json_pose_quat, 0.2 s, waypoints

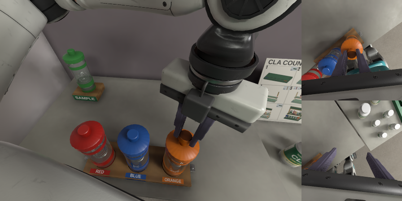R 368 -309 276, 0 0 -100, -50 -86 -1, 100. L 298 1 239, 0 0 -100, -26 -97 0, 28. Base. Head 21 48. Camera 144 28 508, 63 24 -74, 36 -93 0
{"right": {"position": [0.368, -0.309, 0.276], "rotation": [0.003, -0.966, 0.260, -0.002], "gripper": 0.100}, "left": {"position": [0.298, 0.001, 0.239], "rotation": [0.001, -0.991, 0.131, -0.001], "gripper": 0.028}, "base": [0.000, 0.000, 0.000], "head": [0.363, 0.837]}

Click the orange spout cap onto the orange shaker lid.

{"right": {"rotation": [0.002, -0.965, 0.264, -0.002]}, "left": {"position": [0.298, 0.000, 0.228], "gripper": 0.016}, "head": [0.353, 0.836]}
